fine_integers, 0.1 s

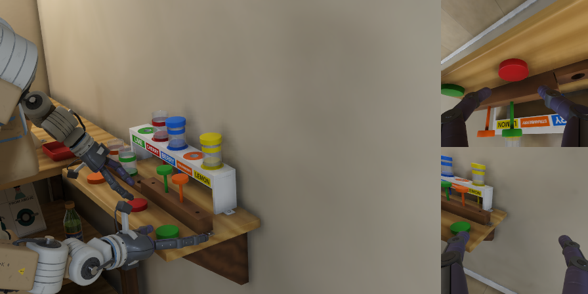R 329 -196 113, 94 26 -21, 29 -94 16, 126, tips 0 -74 146, 0 74 147. L 414 174 55, 55 -31 -77, 49 87 0, 68, tips 0 42 146, 0 -42 147. Base. Camera -221 -1208 741, 52 78 -36, 82 -57 -4
32916,-19621,11303,-23436,-5124,-19276,12610,0,-7438,14612,0,7364,14674,41449,17389,5525,6310,23878,-2185,6766,0,4239,14595,0,-4187,14679,0,0,0

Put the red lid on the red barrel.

32913,-19618,11306,-23436,-5128,-19281,12610,0,-7436,14613,0,7360,14675,41685,17198,4689,6314,23876,-2188,6800,0,4254,14595,0,-4218,14680,0,21,-5
